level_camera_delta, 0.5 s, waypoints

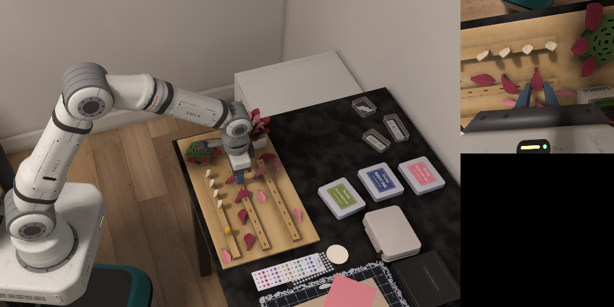R 0 1223 956, 3 100 1, -27 -1 96, 26. Base. Camera 1258, -1 76 65, 100 2 0

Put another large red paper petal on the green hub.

R492464513502499496497 B500500500
